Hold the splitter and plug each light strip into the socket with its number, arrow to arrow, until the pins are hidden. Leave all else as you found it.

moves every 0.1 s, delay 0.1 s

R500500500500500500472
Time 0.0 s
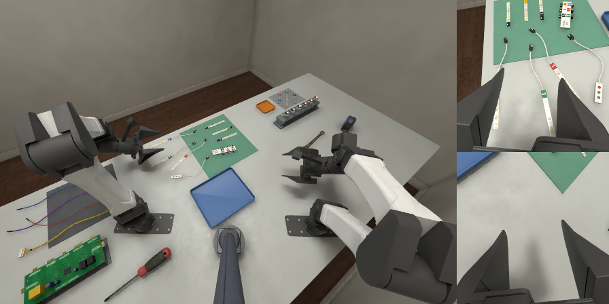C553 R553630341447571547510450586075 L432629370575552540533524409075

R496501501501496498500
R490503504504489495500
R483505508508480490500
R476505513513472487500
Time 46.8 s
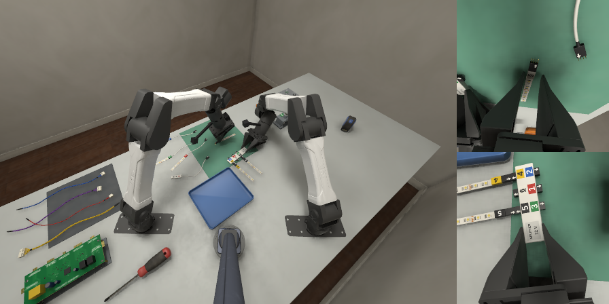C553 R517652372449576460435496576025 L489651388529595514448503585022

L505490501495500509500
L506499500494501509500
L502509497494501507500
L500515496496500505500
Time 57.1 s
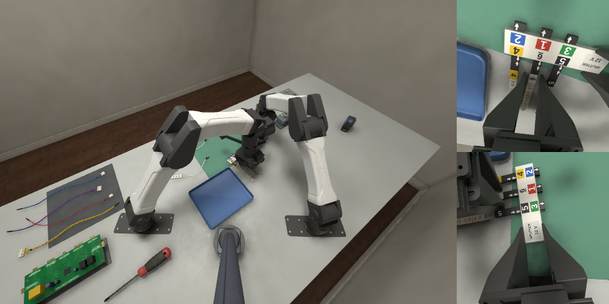C553 R517652373449576461436496577025 L515653355511598483572504569019

L485477511504481498500
L475484515506467497509
L468491516506459496500
L466495516506456496500
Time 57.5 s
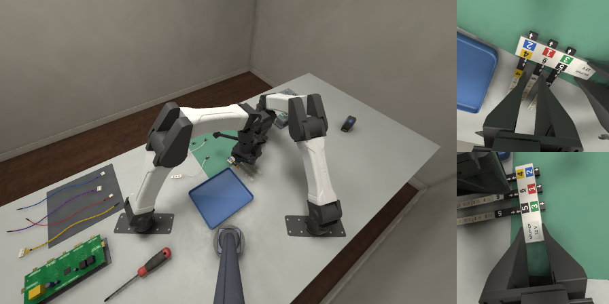C553 R517652373449576461436496577025 L510648358515598489555502584021

L466497517506455495500
L467498519506455494500
L468497521505455493500
L468496522505455492500
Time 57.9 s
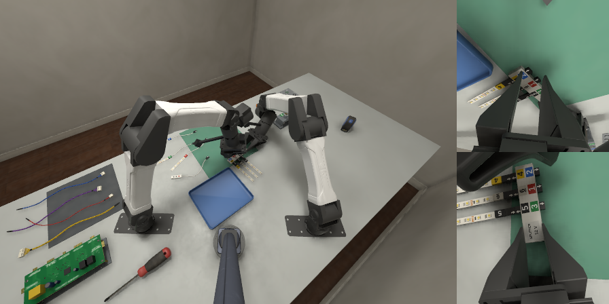C553 R517652373449576461436496577025 L497648365522597507498493600028

L468495524505455490500
L468494526506456489500
L468495530506456488500
L469497533506458488500
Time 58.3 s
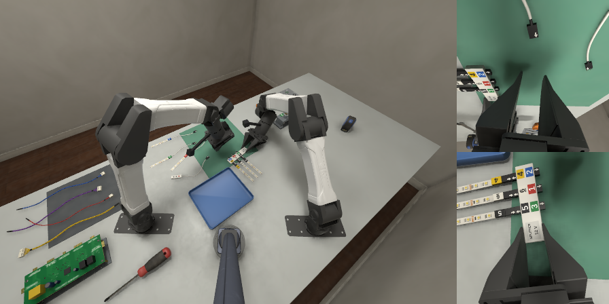C553 R517652373449576461436496577025 L483647375523593529434493575028

L472502533504462489500
L477507529503469491500
L484509521502479494500
L490511512500488497500
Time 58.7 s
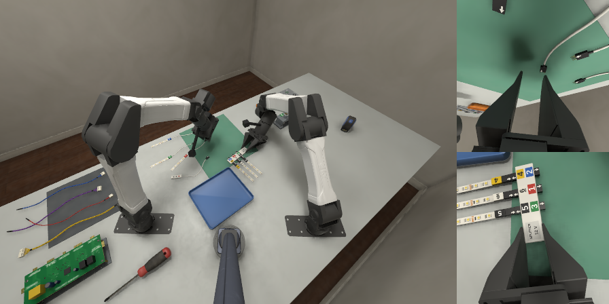C553 R517652373449576461436496577025 L475647386519588543408501540028

L494511504
hold
hold
hold
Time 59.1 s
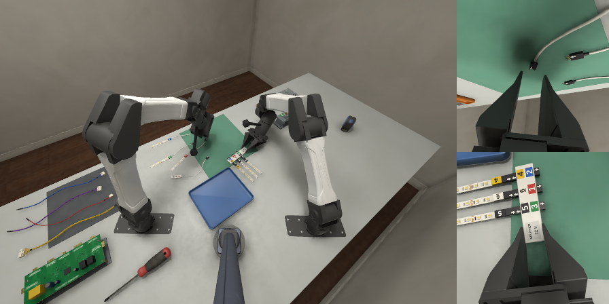C553 R517652373449576461436496577025 L473649389518587545405504531028

L499510501
L499514502499499501496
L500517502
L499516502500499500500
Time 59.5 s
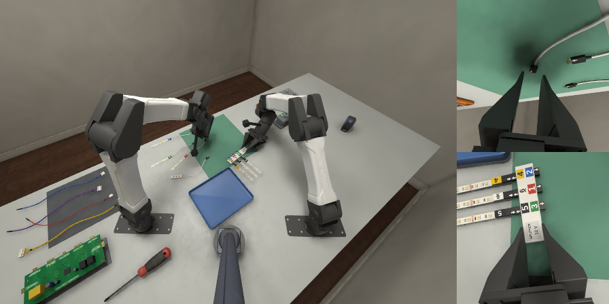C553 R517652373449576461436496577025 L473652390518588545405503531024

L499514502
L499512500
L498510500
L499510500499499501476
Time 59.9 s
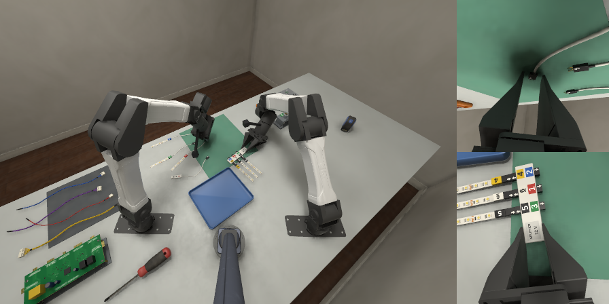C553 R517652373449576461436496577025 L473653391518587546405504530024

hold
L498510500
hold
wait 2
L501493500500501500500
